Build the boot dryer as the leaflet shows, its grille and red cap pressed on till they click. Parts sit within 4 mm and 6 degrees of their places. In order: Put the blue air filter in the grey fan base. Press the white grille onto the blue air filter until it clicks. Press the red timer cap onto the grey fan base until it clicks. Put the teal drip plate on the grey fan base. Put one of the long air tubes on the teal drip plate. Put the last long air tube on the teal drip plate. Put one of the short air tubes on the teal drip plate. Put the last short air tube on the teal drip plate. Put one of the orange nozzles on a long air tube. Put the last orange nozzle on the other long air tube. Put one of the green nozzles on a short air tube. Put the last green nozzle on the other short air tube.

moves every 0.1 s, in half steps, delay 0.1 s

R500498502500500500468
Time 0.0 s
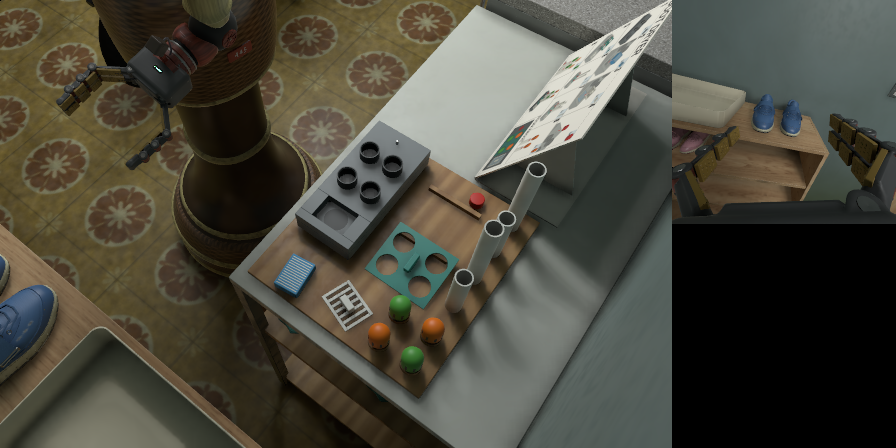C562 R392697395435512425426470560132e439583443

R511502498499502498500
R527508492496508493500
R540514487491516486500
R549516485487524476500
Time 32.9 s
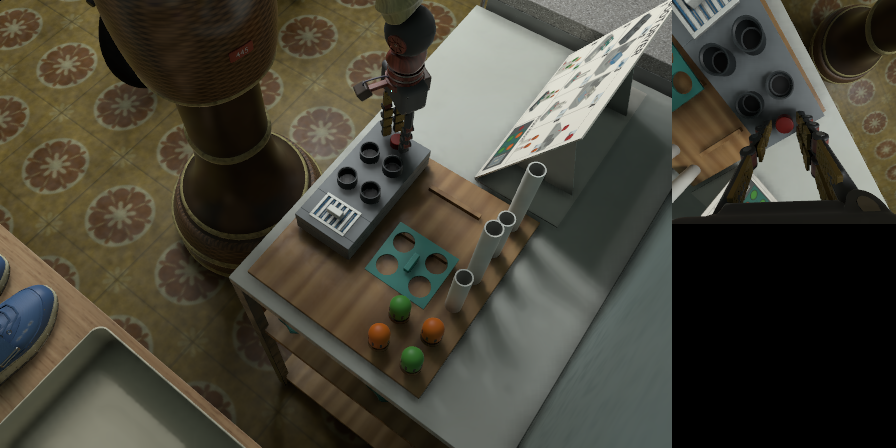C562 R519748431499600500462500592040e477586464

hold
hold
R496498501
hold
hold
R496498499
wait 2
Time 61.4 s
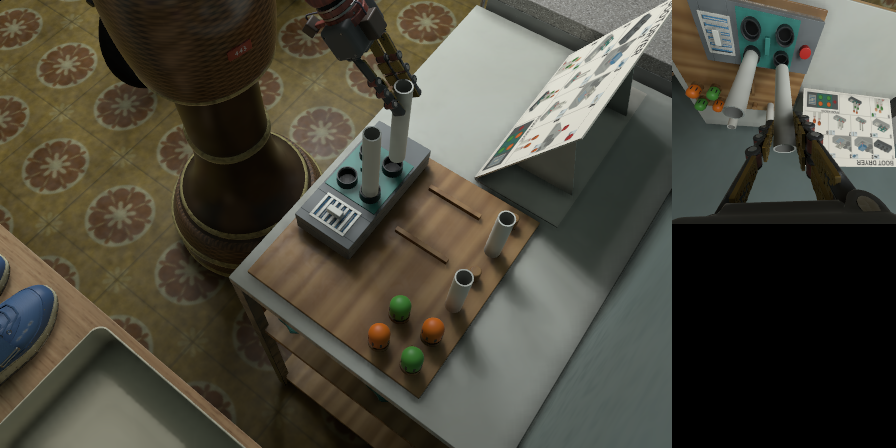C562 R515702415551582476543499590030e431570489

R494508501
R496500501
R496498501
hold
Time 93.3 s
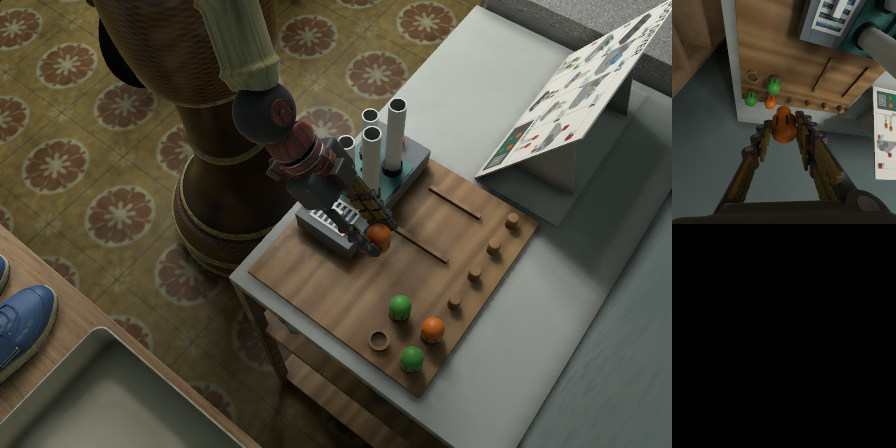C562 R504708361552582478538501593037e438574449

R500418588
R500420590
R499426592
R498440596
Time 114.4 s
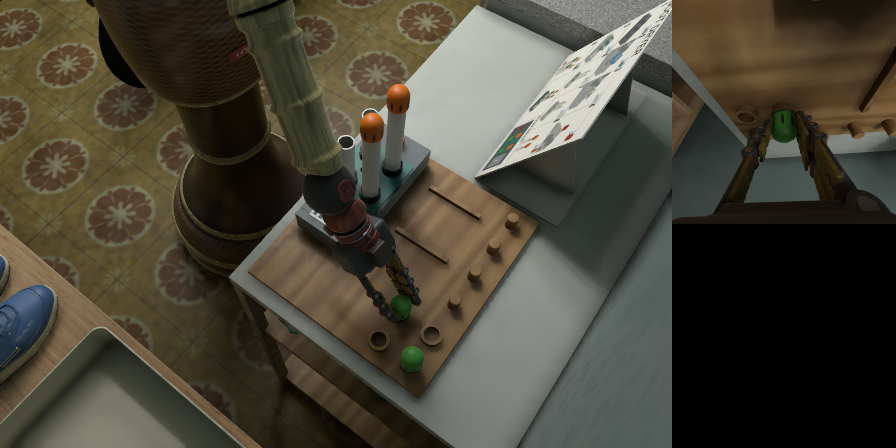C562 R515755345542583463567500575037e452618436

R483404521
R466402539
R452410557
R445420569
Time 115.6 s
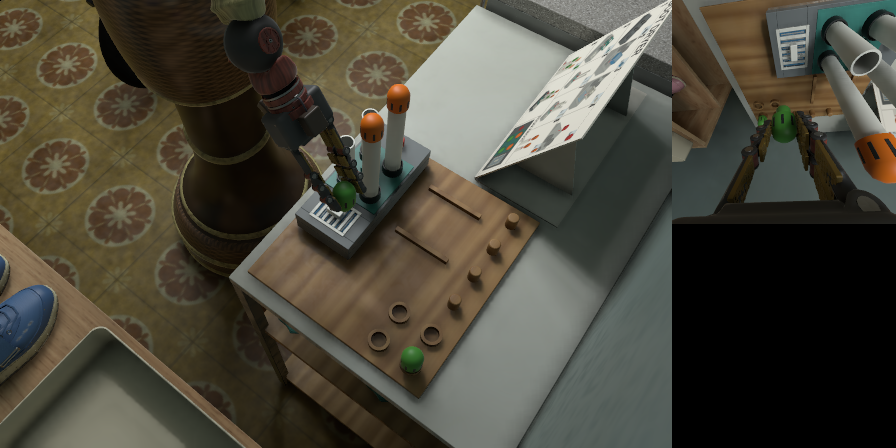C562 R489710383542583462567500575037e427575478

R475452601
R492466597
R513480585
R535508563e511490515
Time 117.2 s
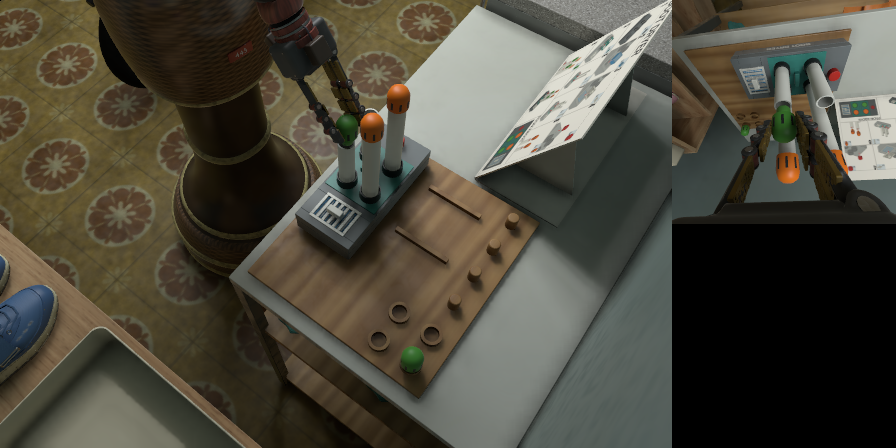C562 R493709410541583463567500575037e424573493

hold
hold
hold
R496496499
hold
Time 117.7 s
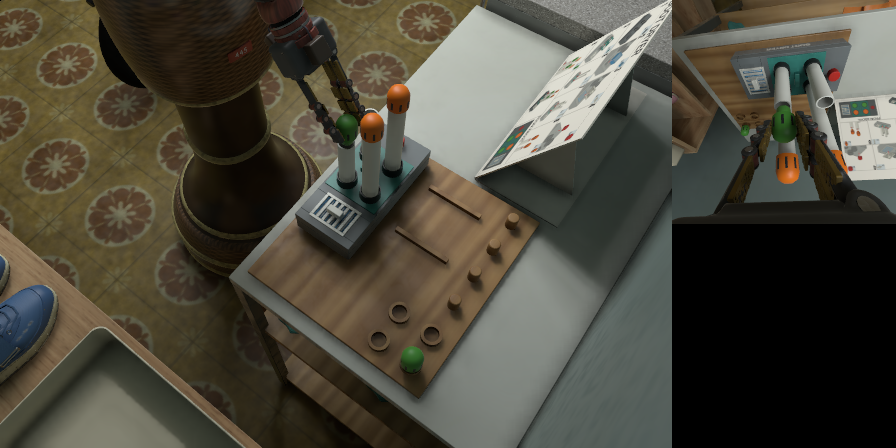C562 R493709410542583463567500575037e424573493

hold
R496498501
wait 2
R498500501
R495502503
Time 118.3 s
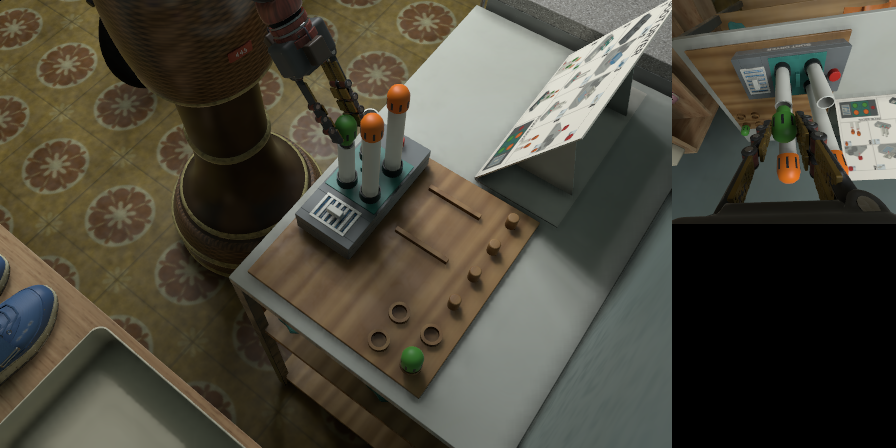C562 R493709410542583463567500575037e424573493

R495506503
R496510501500502500500
R498518501
R498522501
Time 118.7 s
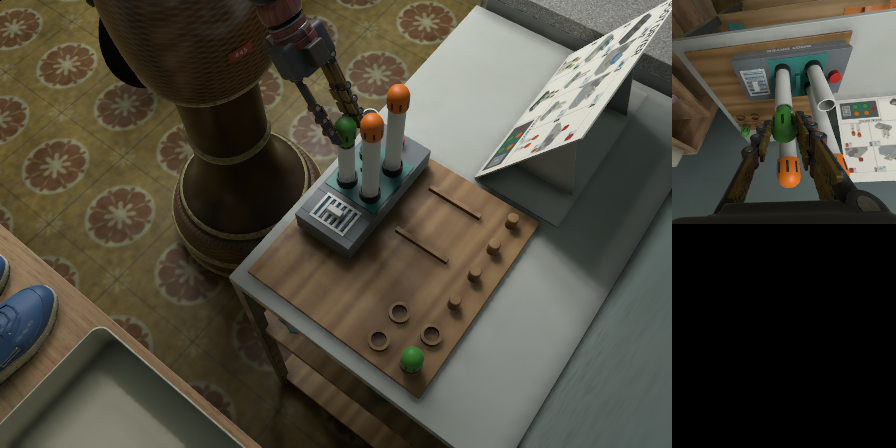C562 R492712410541583463567500574037e424575493

R498518500
R496514499
R496508501
hold
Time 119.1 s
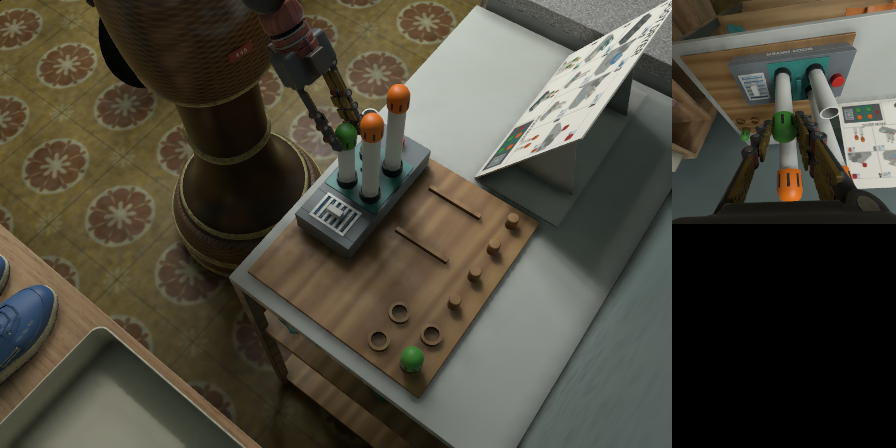C562 R492716410541583463567500574037e424579493

hold
hold
R498500501500500502512e509494488
R498498501e509492488
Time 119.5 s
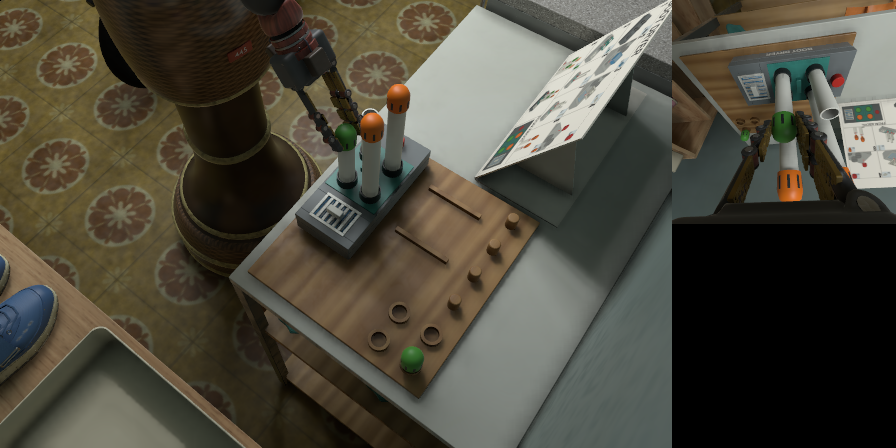C562 R492716410541583463567500574037e425579492

hold
hold
hold
hold
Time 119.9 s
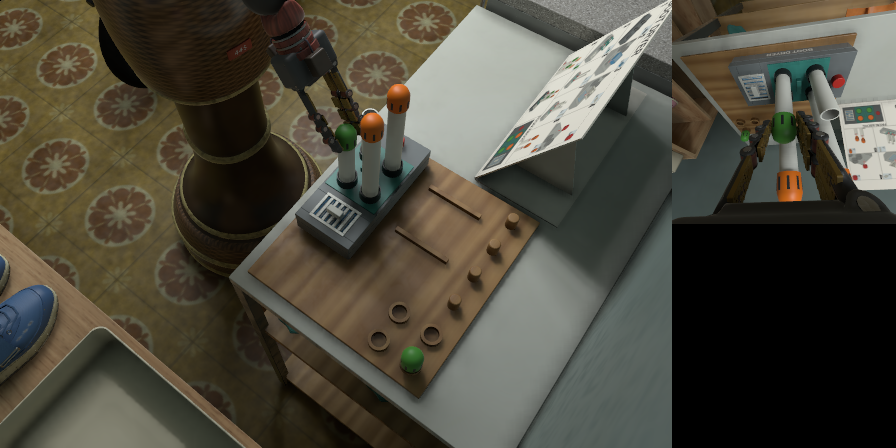C562 R492716410541583463567500574047e425578492

hold
hold
R498474501
R496448501
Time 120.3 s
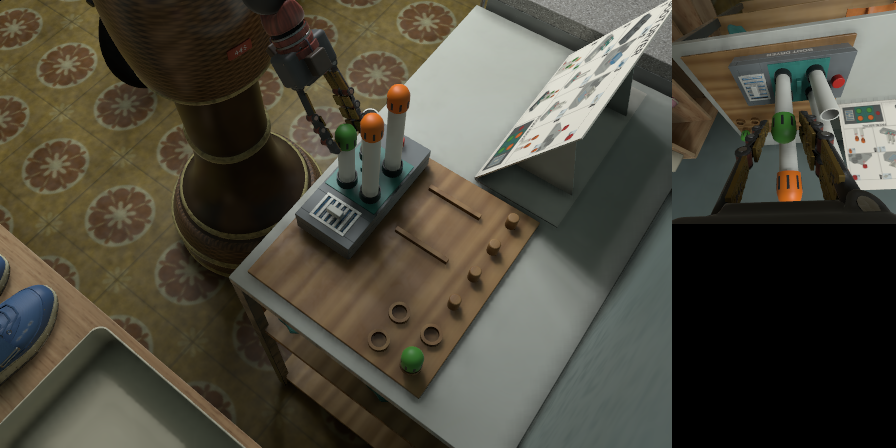C562 R492715410541583463567500574049e425577492

R490424498
R479422493500498500503
R464434477
R454458459502496500500
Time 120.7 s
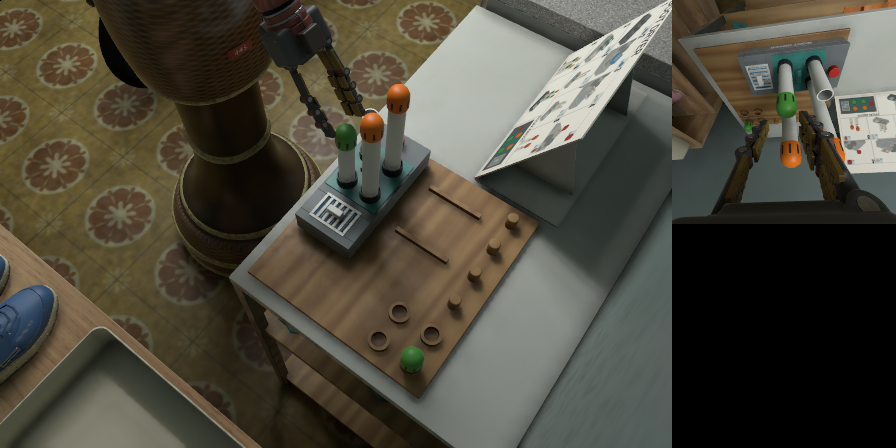C562 R489700408541583462566501575049e423564493

R457488430502494499500e504496448
R469510404500492498500e512518423
R488530392498492500500
R505536392498490500500
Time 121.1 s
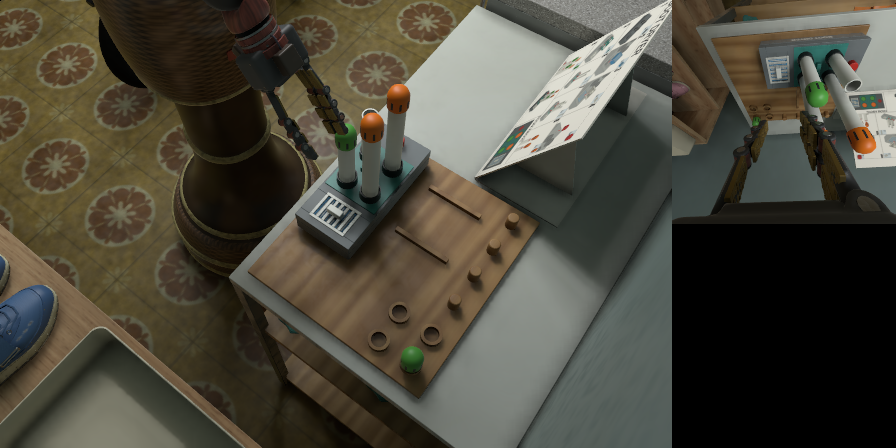C562 R483703387544583466562499579052e425566479

R517542399498490500500
R525542401497490497500
R531544402497490497500
R533544403497492497500
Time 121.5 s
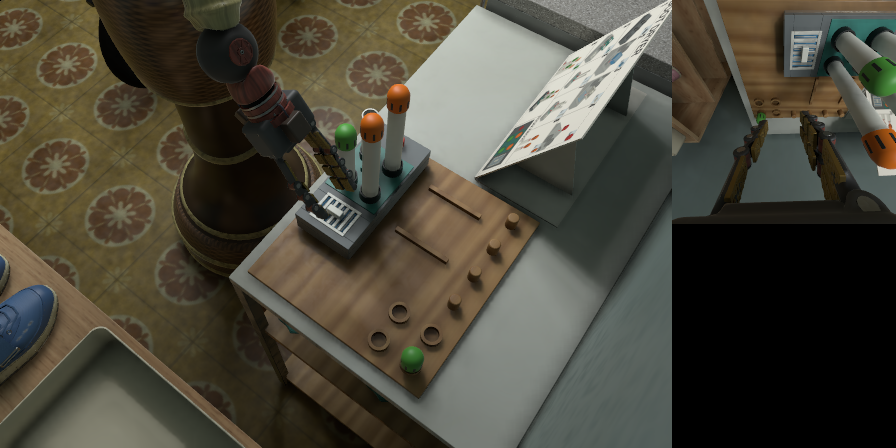C562 R488712369547583469556499583052e430578460

R537548404497492497500
R540550407496490499500
R542550407496490499500e531580413
R544550410497490497500e530582415
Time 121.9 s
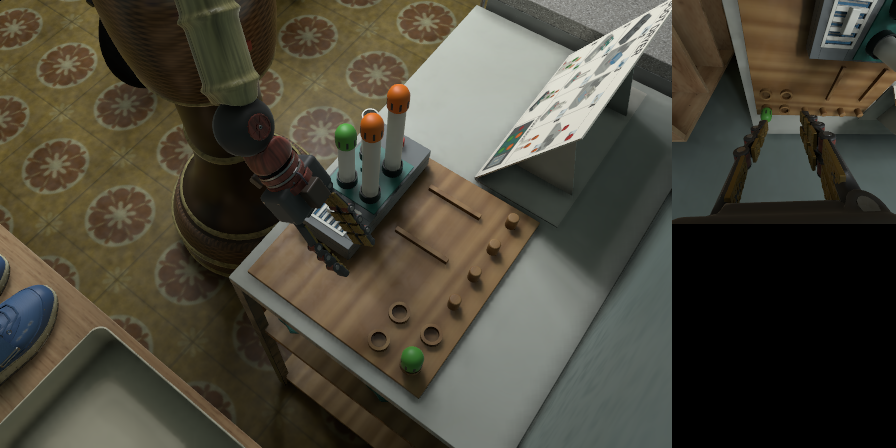C562 R496723349550582472550499587052e436593442

R543554411497492497500
R545556414497492497500
R545558422495494497500
R544556436497496497500
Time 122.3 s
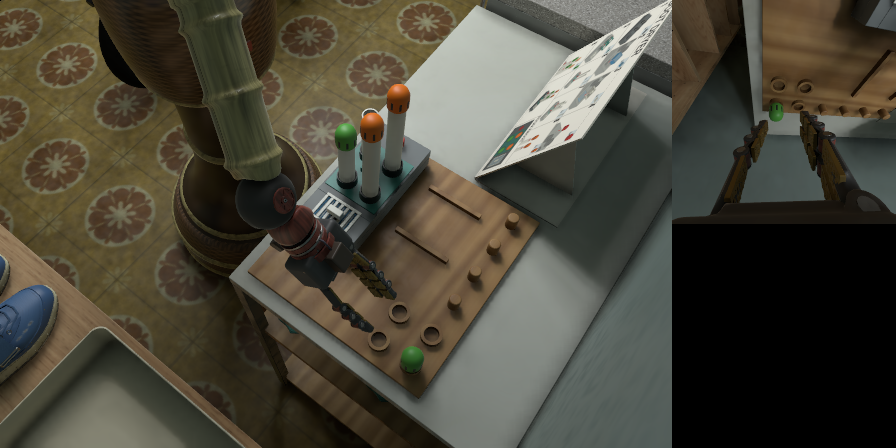C562 R504737331553581475544499590052e441612426

R536544459496498499500
R528526478
R516510493
R508500502
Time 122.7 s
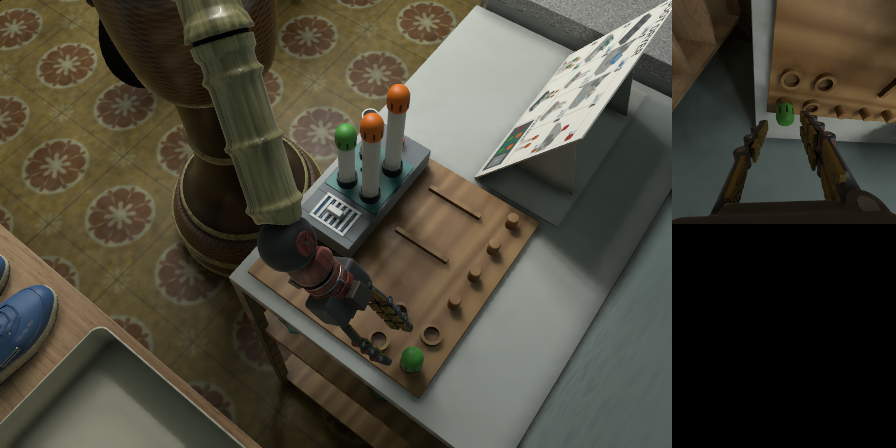C562 R510745325553581475543500590052e444622422

hold
hold
hold
hold
hold
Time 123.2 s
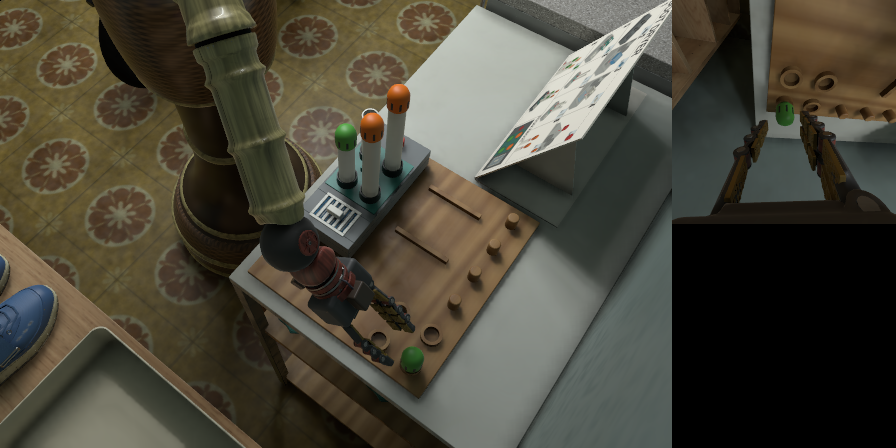C562 R510745325553581474544500590052e444623422

hold
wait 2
R501494504
R501494506
hold
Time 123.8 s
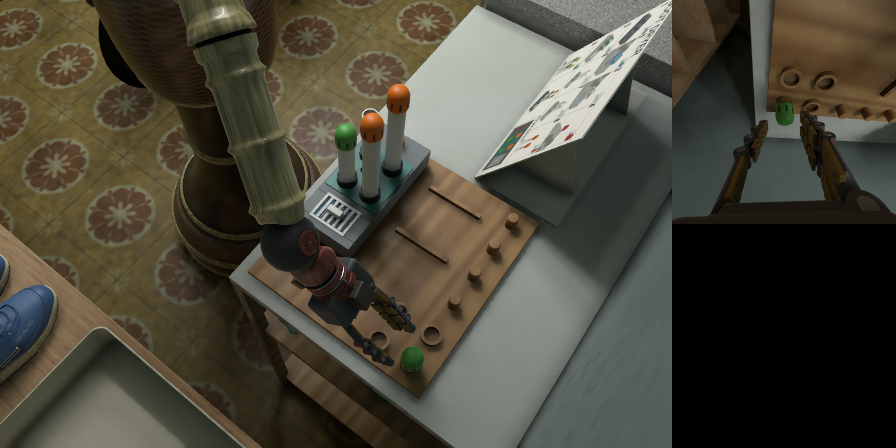C562 R510744325553581474544500590052e444622422

R501496506
hold
hold
R506512499
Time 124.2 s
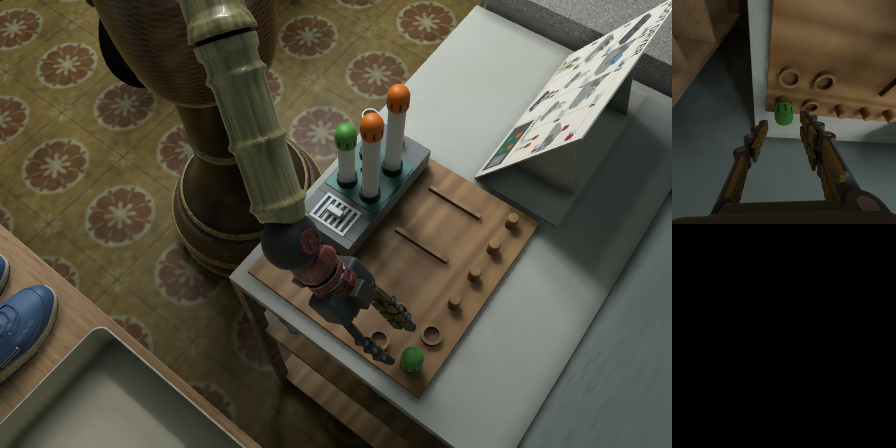C562 R510744325553581474544500590052e444622422

R515528495
R529546490
R534550485
R529542490
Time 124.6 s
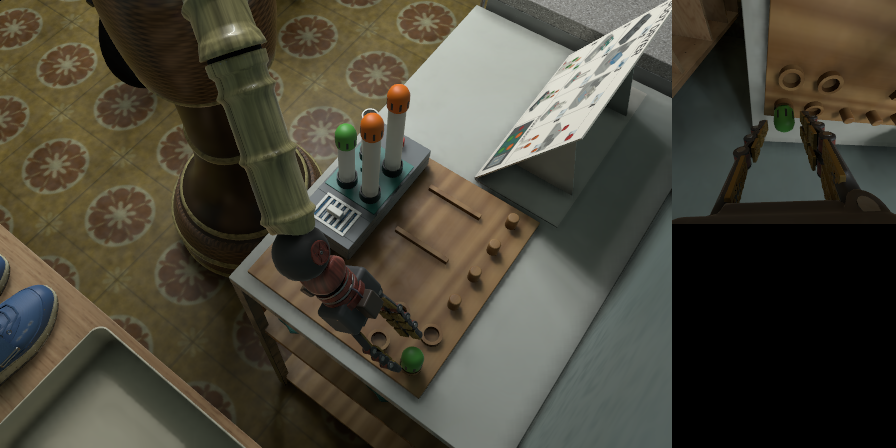C562 R515753323553581475544500590052e448632419

R519526496498500500479
R510506500
R504498501
hold
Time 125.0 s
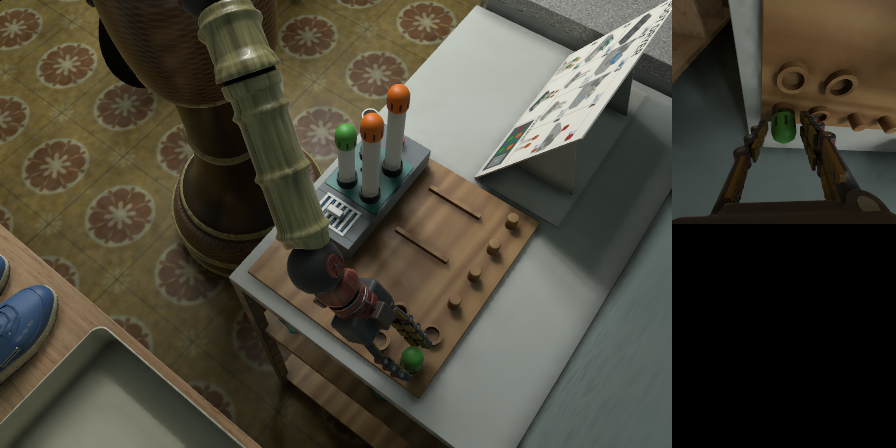C562 R518757321553581474543500590052e449637419

hold
R499498504
hold
hold
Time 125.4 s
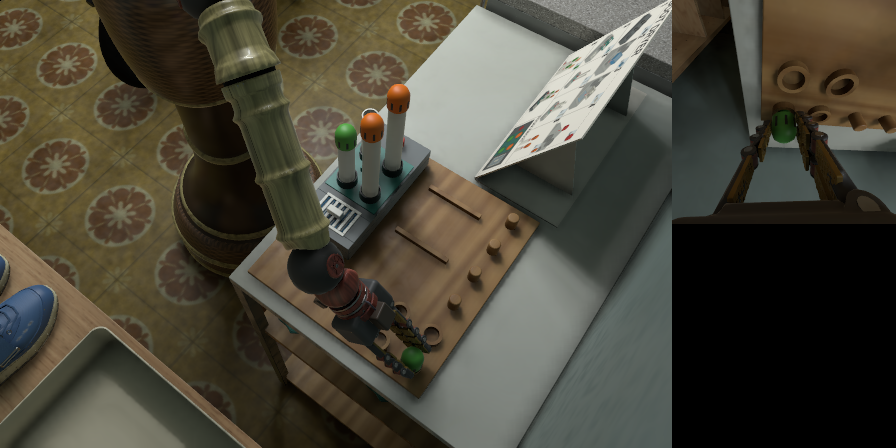C562 R518757321553581474543500590038e449637419

hold
R499476504
R499452506500500500490
R498422510
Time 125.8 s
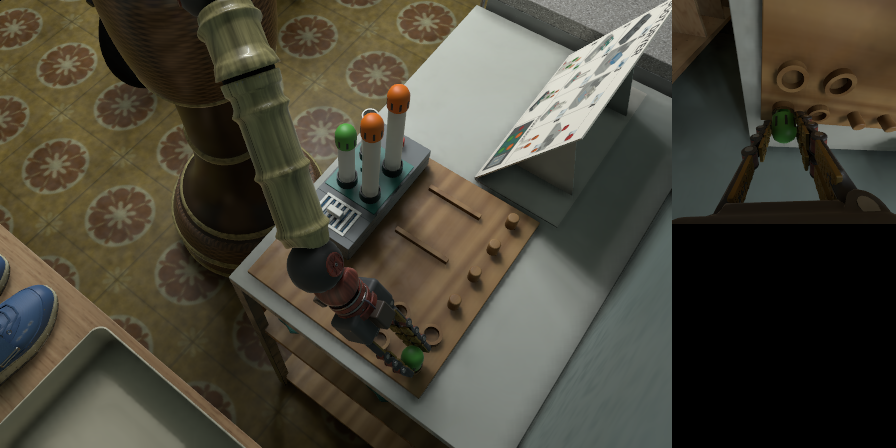C562 R518754321553580474544500590037e449634419

R493408523
R484404542
R476408558
R471416571
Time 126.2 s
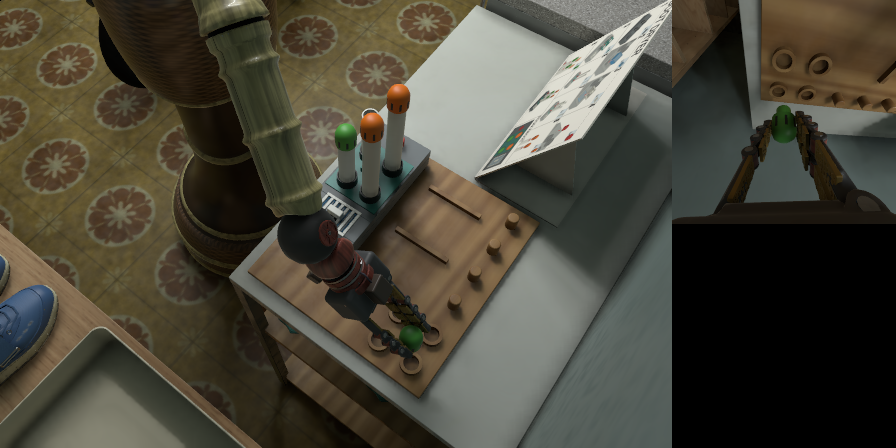C562 R514733330553580473544501590037e446615426

R467422579
R465426582
R463428582
R463430582
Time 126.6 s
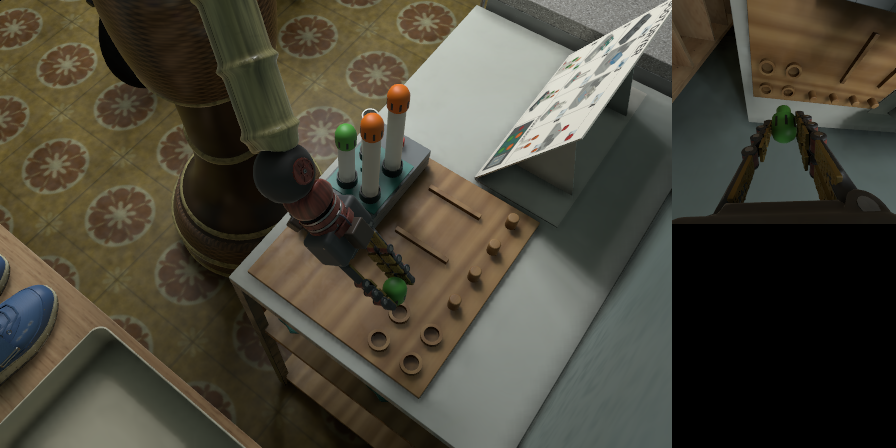C562 R508720343553580473544501590037e441596438

R462432584
R461434587
R461436589
R463438590
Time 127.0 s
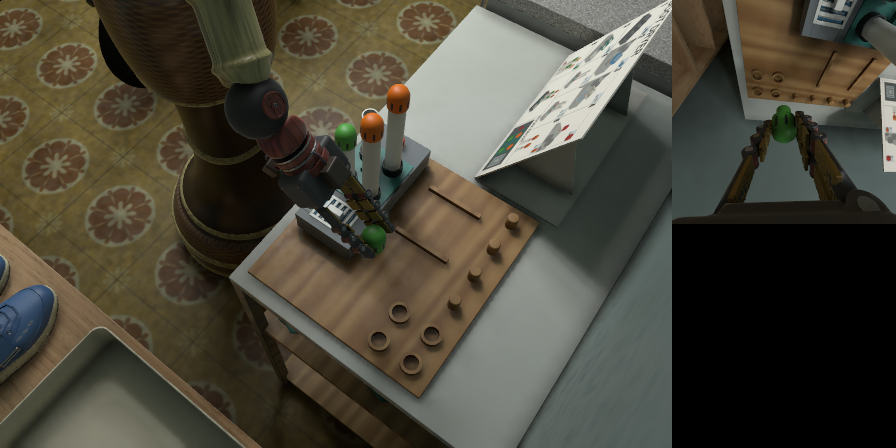C562 R500707360553580473544501590037e434581453

R463440590
R466444593
R467448597
R473454600
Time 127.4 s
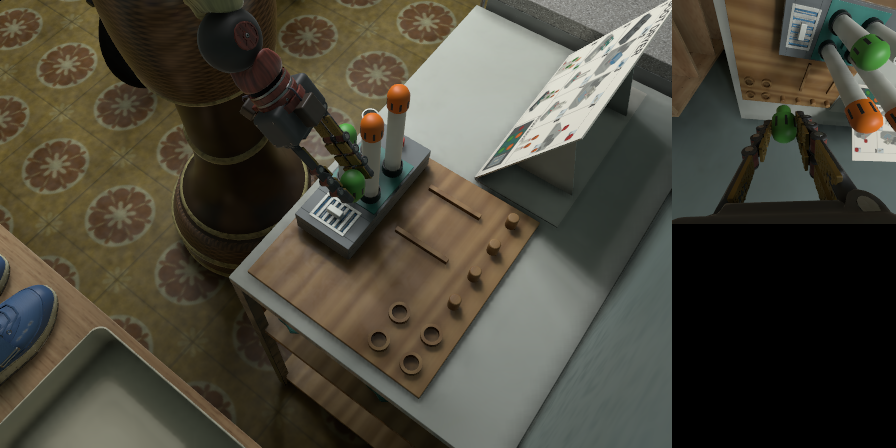C562 R493696378553580473544501590037e427569471

R478460604
R489472608
R499484611
R514502608
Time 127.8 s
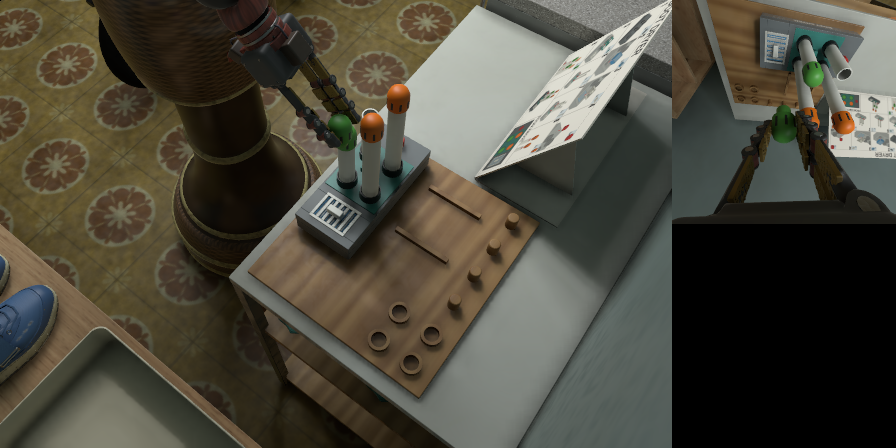C562 R490689400553580473544501590037e421562489

R527518603e498496545
R542538592e507508524
R547552579
R547566562
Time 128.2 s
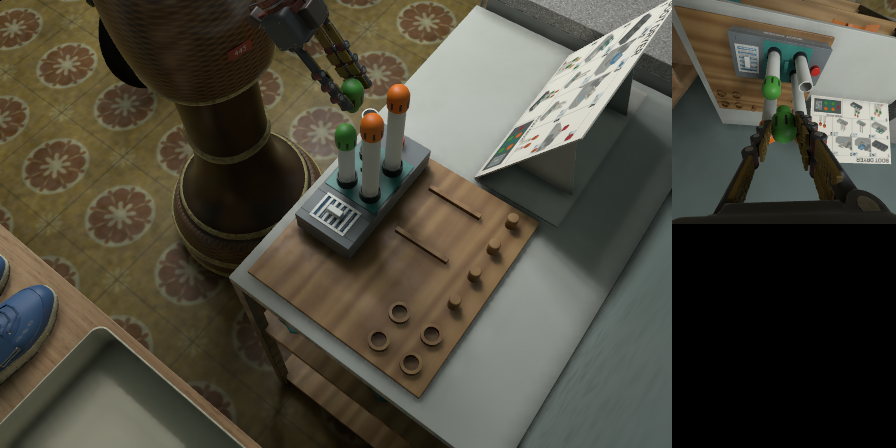C562 R498697419552581474544501590037e421564497

R539564544
R523554526e517540488
R507536512
R498516501
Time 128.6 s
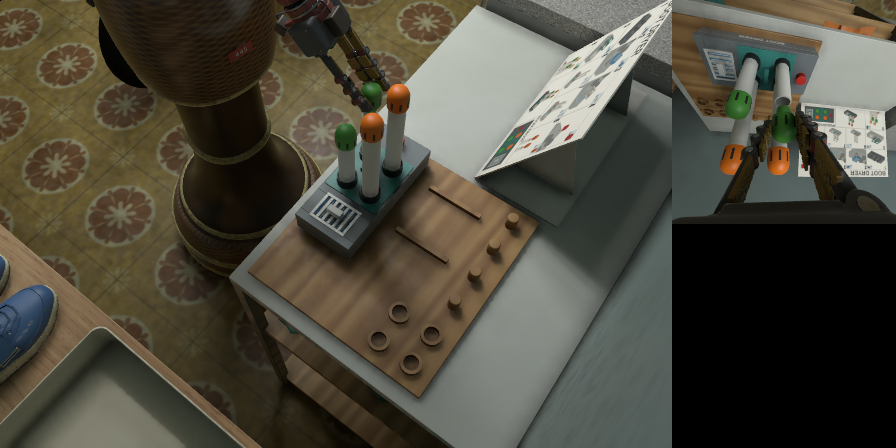C562 R504708425553581474544500590037e424572496

R496504499e506504491
hold
hold
hold
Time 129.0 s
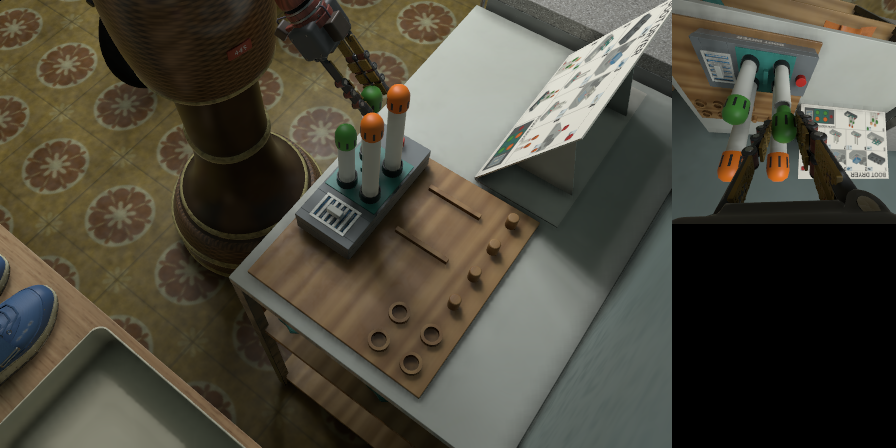C562 R504709425553581474544500590037e425573495

hold
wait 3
R494498499
R495498497
hold
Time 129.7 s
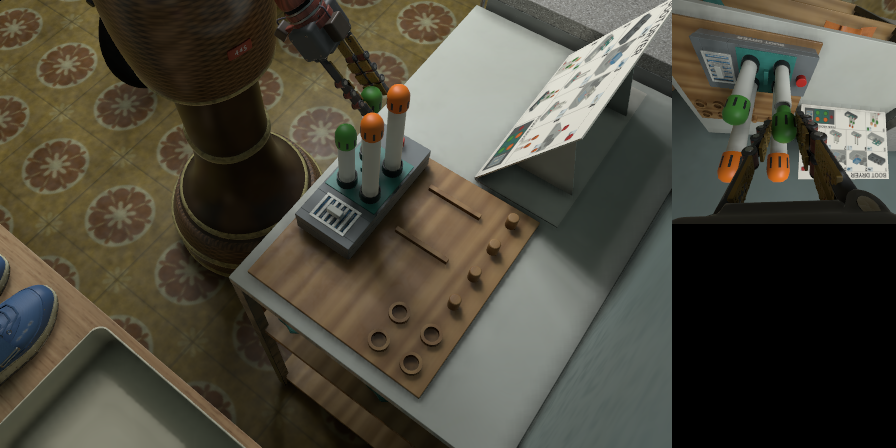C562 R503709425553581474543500590037e424573495

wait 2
R498498500
R498500500
R498506500
R498512501
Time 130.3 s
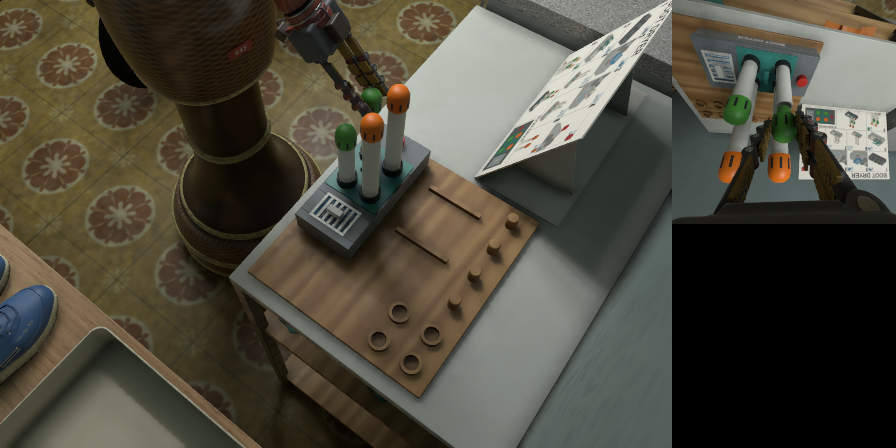C562 R504710424553581474543500590037e425574495

R496518501
R496520501
R496520501
R498514500
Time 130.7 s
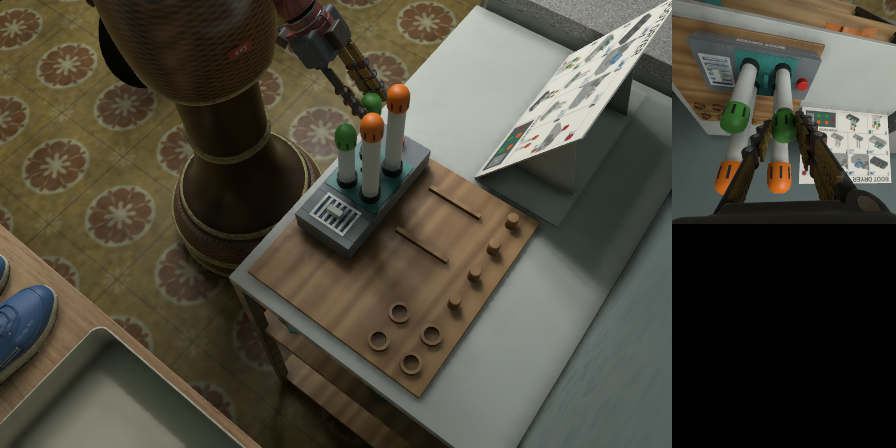C562 R504714424553581474543500590037e425578495

hold
R496500499
R496500501
hold
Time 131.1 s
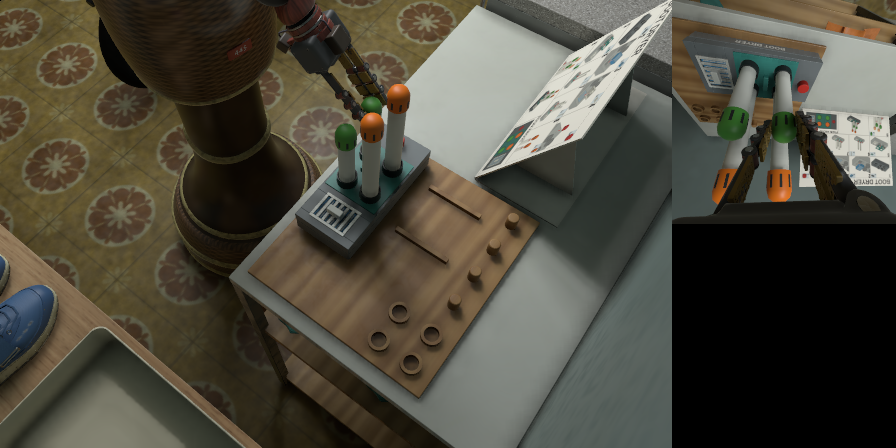C562 R504716424553580474543500590037e425579494

R498500501500500500512
R496498501
hold
hold
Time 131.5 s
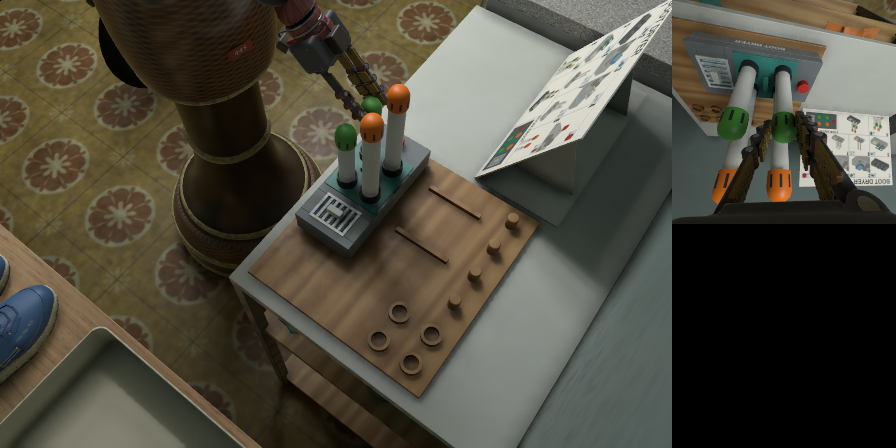C562 R504716424553580474543500590037e425579494

hold
R498496500
hold
hold
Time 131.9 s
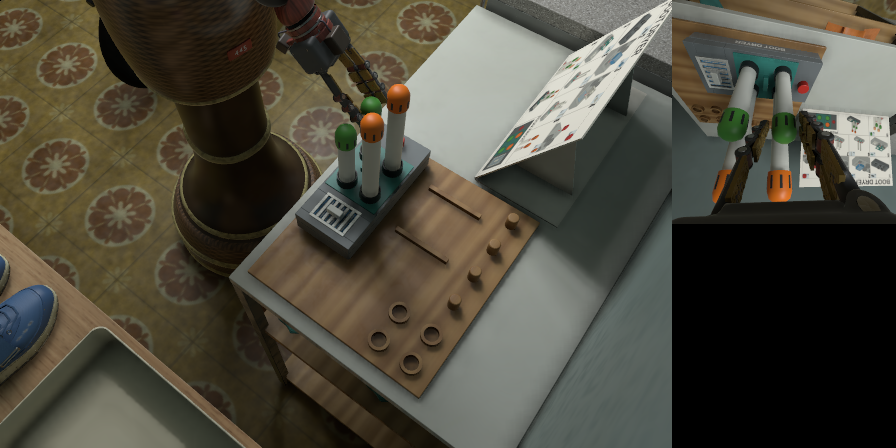C562 R504716424553580474543500590049e425579494

hold
R493480504
R486460507
R477434509
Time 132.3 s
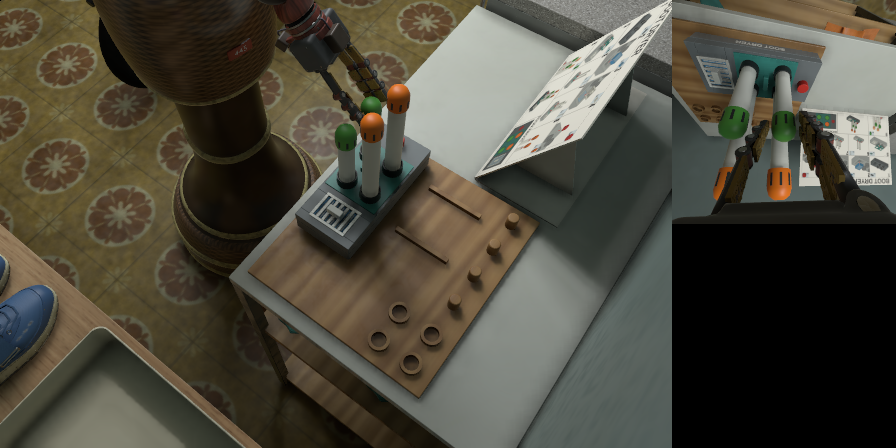C562 R503712425553580474543500590049e424576496

R470418514500500500540
R463408518500500500540
R456408521502500500540
R454412522502500500540
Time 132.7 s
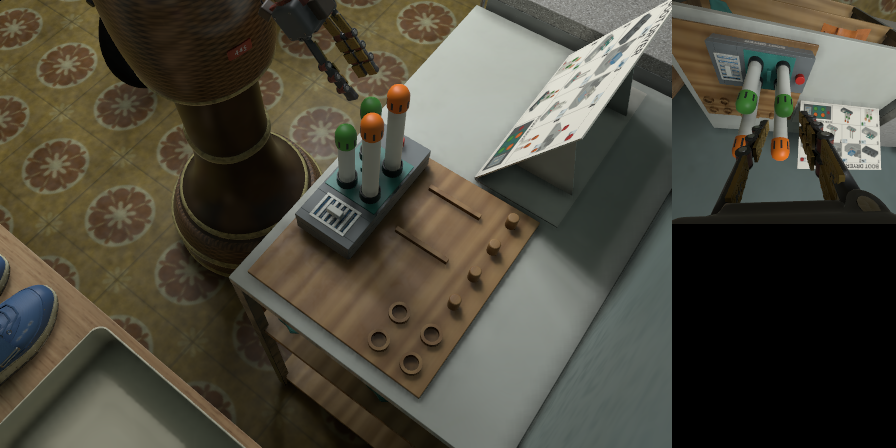C562 R496695428554580474544500590049e417561503

R454414522502500500540
R456420521502500500540
R463428518500498500540
R473448512500498500540
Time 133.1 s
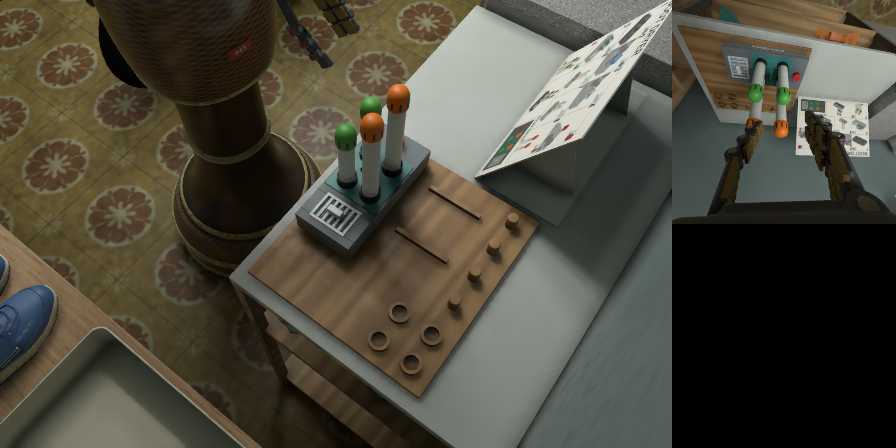C562 R487678433554580474543501590081e410549513

R482468508502500500534
R491484504
hold
hold
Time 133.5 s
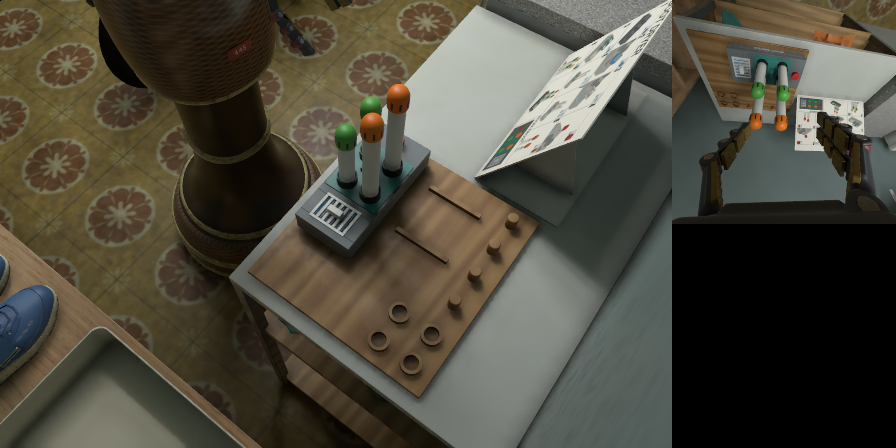C562 R485675433554580474544500590111e409546515

hold
hold
hold
hold
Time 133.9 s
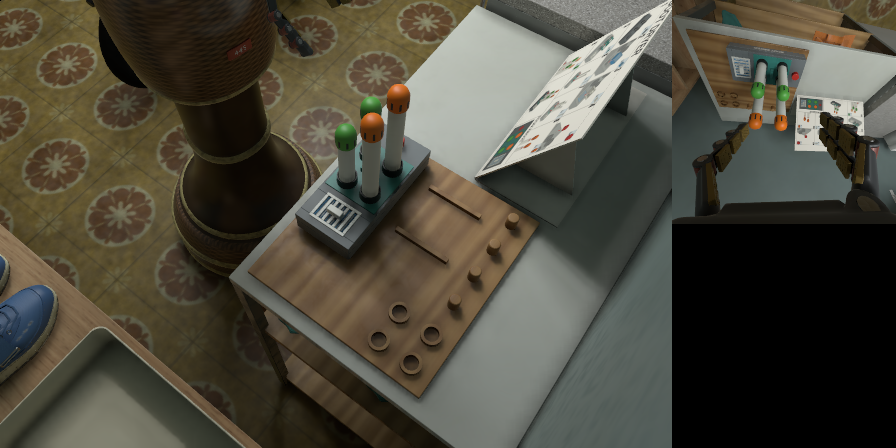C562 R485675433554580474544500590110e409546515

hold
hold
hold
hold
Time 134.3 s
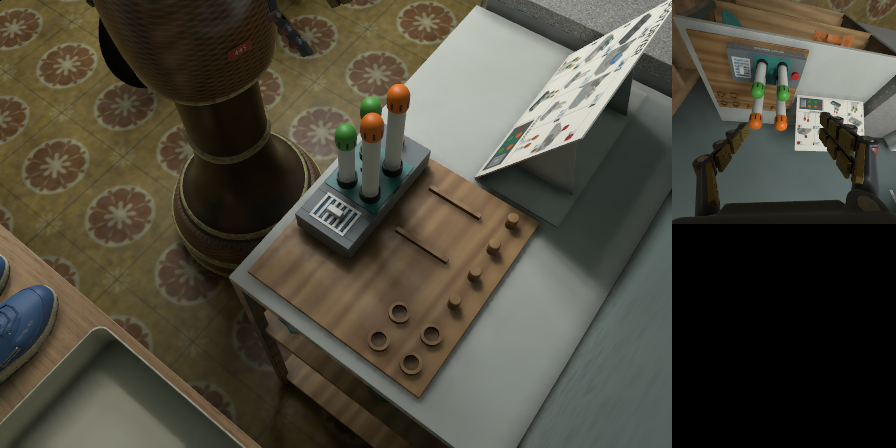C562 R485675433554581474544500590110e409546515

hold
hold
hold
hold
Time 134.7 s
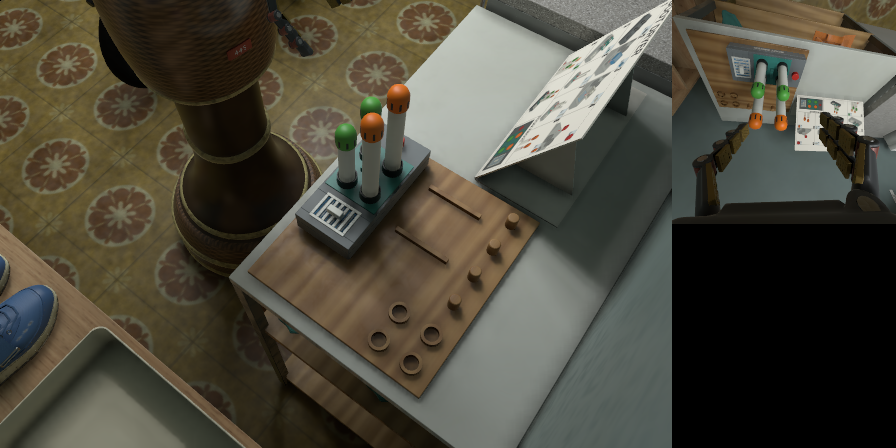C562 R485675433554580474544500590110e409546515

done
